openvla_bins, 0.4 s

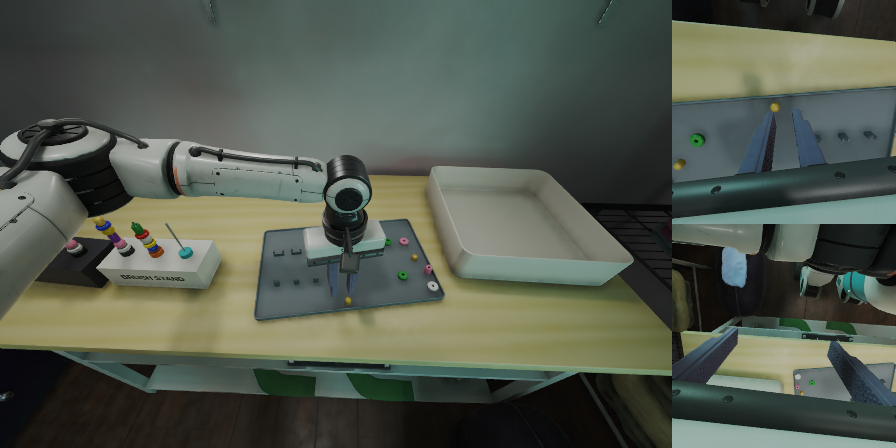R 292 94 116, 0 72 70, -99 -8 8, 128. L 12 132 506, -1 72 70, -98 13 -14, 24. Base. Camera 503, 0 -72 -70

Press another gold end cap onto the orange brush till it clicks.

128 128 128 128 128 128 255 138 133 130 128 128 128 48 128 128 128
